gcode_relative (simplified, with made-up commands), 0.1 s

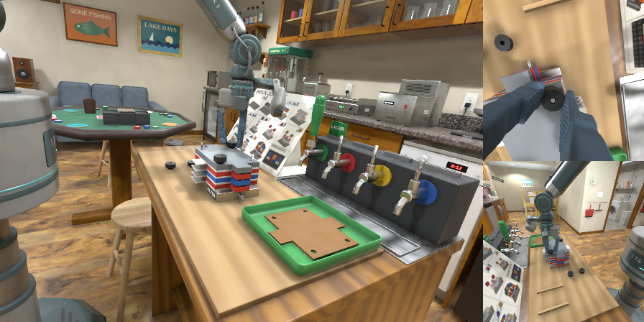R 618 -217 119, 1 0 -100, 82 -57 1, 28. Camera 228 -828 295, 53 79 -30, 84 -53 10

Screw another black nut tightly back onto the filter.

G91 G1 X0.0 Y-0.3 Z0.0 A0.0 B0.0 C0.0 S40.6
